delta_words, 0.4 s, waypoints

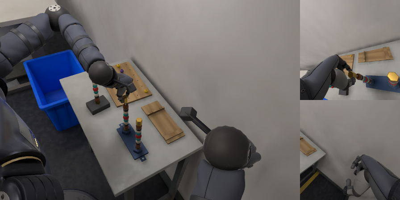R 216 510 266, 0 100 0, 78 0 62, 21, tips 16 22 106, 17 73 107, 6 44 74, -10 40 66, -22 39 59. L -60 656 607, -1 100 -1, -48 -1 -88, 8, tips 15 -30 124, 15 -61 125, 6 -45 63, -10 -43 56, -22 -42 51. Base. Camera 895, 5 74 67, 100 -6 0

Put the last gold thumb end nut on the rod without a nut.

R away 1 tipaway 0 close 1t500501500i501500500m500500499r500500499l501499500 L right 3 down 7 near 3 tipaway 0 close 8t501490497i502508498m500500500r500501500l500500500 B500500500
